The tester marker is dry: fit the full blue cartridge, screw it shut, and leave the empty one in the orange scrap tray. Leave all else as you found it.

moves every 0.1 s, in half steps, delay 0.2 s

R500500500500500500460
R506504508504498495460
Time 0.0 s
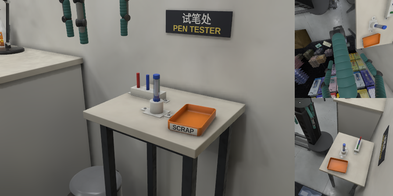C521 R469518400502600498506502600128e418420421

R515512524511496487460
R524518537518496479460
R530522545522494473460
R534522548523494470460
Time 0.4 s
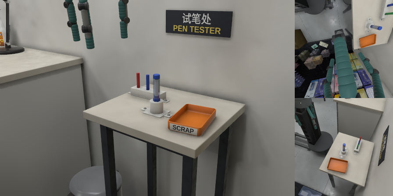C521 R471520404508600504504495600109e418419421

R535522550524494467460
R536524551524492467460
R537524553524492467466
R542530564519490472500
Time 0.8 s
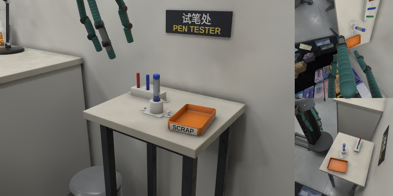C521 R479525414529593522496478598073e416420420

R550538575514484479500
R555544584506480490500
R552546583496480502500
R545542574484484513500
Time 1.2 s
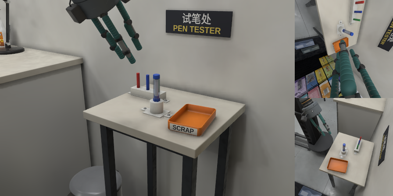C521 R488532429541584537482468593044e421426419

R533532555475490522500
R526524545472492524500
R525524539471492522500
R524524537470494525500
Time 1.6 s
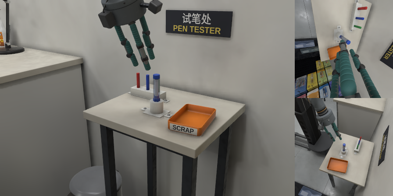C521 R497541444524593527475479594044e436433430

R522524534470494525500
R522520529473496521500
R519516524476496519500
R512510514484496513500
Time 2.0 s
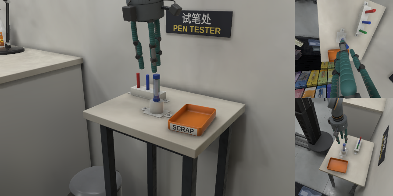C521 R502545451507599509473493596044e444442439

hold
R502500499
hold
hold
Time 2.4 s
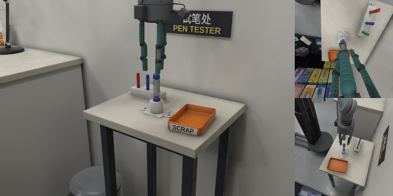C521 R504547454499600500471500596044e450453445

R504506503500506500500
R509516500500514500492
R508532498499514498500
R504548498
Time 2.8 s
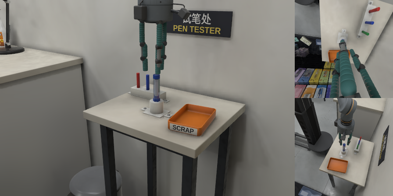C521 R505549454499600500476500597044e451454445

R501550502
R500544500502500499500
R500530500
hold
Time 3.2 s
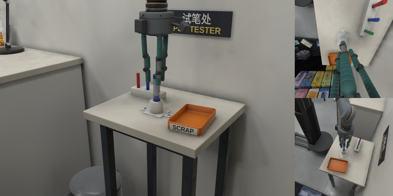C521 R505558454500600500479500598036e452459445

hold
R500498500500500500476
hold
hold
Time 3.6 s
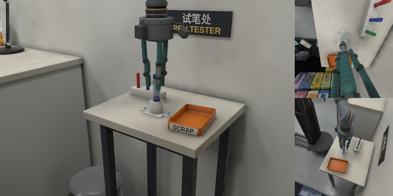C521 R505560454500600500479500598035e453461445

hold
hold
hold
R500500500
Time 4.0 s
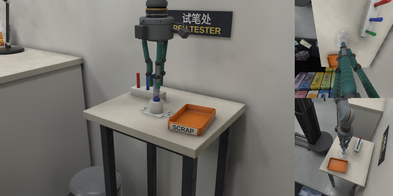C521 R505560454500600500479500598020e453461445

hold
hold
R500500500500454500500
R500500500500408500500
R500500500500390500500
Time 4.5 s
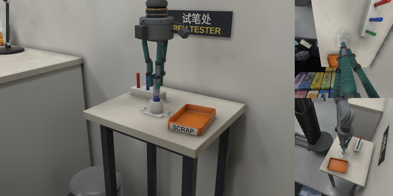C521 R505560454500600500475500597020e453461445

R500500500502388499500
R500500500502388499500
R501500502502390499500
R501500502502390499500
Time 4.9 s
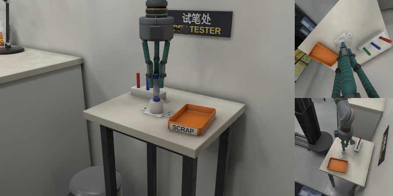C521 R505560454500600500412500548020e454460444

R501500502503388501500
R501500502503388501500
R501500502503390501500
R501500502502390499500
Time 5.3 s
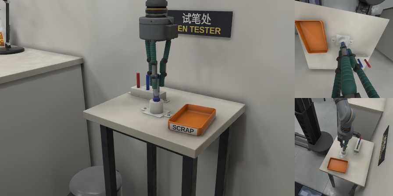C521 R505560453500600500406500467020e454459443

R499500503502390499500
R499500503503390501500
R499500503504390503500
R499500503503390501500
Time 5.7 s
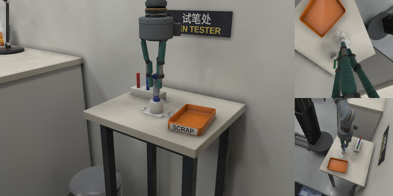C521 R505560453501600499462500408020e455459441

R499500503503390501500
R499500503501388502500
R498500501501388502500
R498500501503390501500
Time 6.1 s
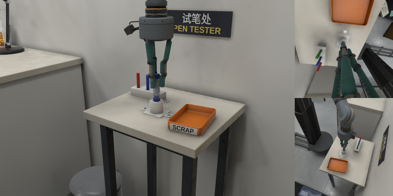C521 R505560454500600499552499414020e455459440

R498500501503390501500
R498500501501390502500
R498500501501390502500
R498500501501390502500
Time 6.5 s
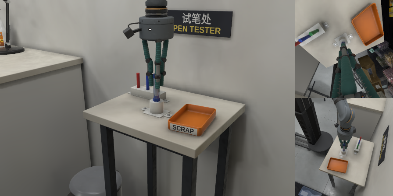C521 R505560454501600500596499471020e455459439

R498500501501390502500
R498500501501390502500
R498500501501388502500e497508490
R498500501502388499500
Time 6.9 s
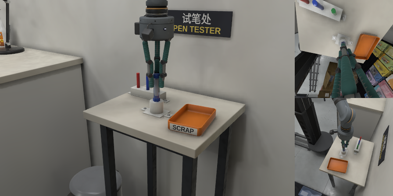C521 R505560454500600500586500551020e455460438

R497500499503398501510
R498500501501438502509
R500500500500486500500
R502500499500544500500
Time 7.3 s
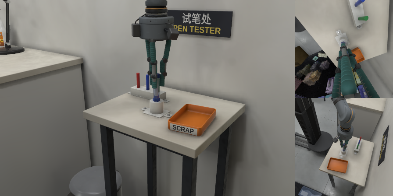C521 R505560454500600500524500597024e455461437

R501498497500590500500
R500500500500608500500
R501500502498610501500
R500500500498610501500
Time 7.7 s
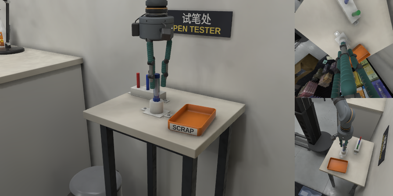C521 R505560454500600500570500571029e455461437

R500500500499610498500
R502500499499610498500
R500500500500610500500
R500500500498610501500e500504500
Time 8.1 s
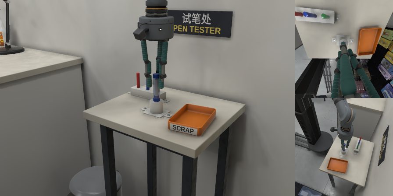C521 R505560454500600500600500507029e455460438

R500500500498610501500
R501500497500612500500
R500500500500612500500
R498500501500610500500
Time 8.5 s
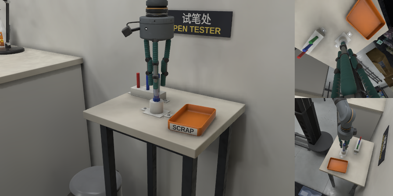C521 R505560454500600500572500430029e455460439

R499500503497608499500
R500500500497610499500
R500500500500610500500
R502500499500610500500
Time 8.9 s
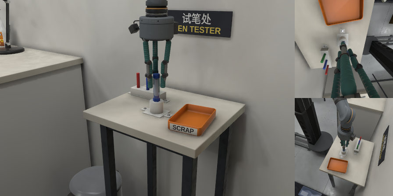C521 R505560454500600500487500401029e455459440

R500498500499610498500
R500500500497612499500
R500500500498610501500
R500500500500610500500
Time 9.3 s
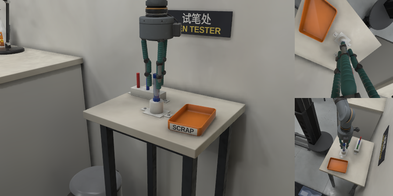C521 R505560454500600500424500435029e455459441

R500500500499610498500
R500500500498610501500
R501500502498610501500
R500500500497610499500e500500504
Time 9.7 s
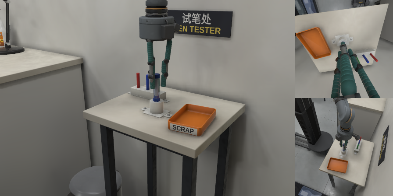C521 R505560454500600500401500513029e454459443

R498500501497610499500
R499500498500610500500
R500500500500602500483
R500500500500564500500
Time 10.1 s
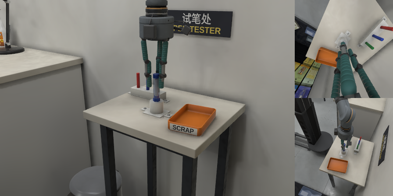C521 R505560454500600500443500582029e454460444

R500500500500524500500
hold
R500500500
hold
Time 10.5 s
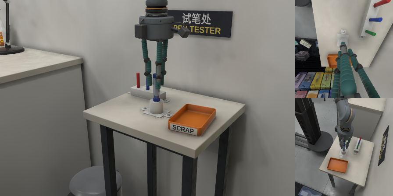C521 R505560454500600501479499598029e453460445

hold
hold
hold
hold
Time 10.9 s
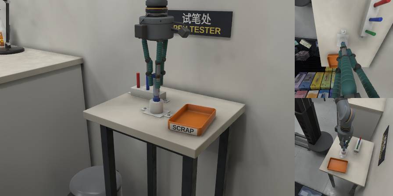C521 R505560454500600501479500598020e453460445

R500500500500454500500
R500500500500408500500
R500500500500390500500
R500500500502390499500
